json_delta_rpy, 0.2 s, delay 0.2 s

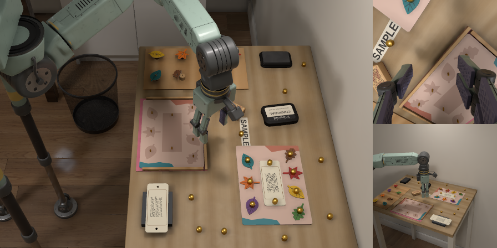R 669 -99 81, 0 5 -100, -79 -61 -3, 60. Base. Camera 602 -820 1016, 0 61 -79, 100 0 0

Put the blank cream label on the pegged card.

{"arm": {"position": {"x": -27.5, "y": -49.5, "z": 0.2}, "rotation": {"roll": 1.2, "pitch": 0.7, "yaw": -8.0}}}
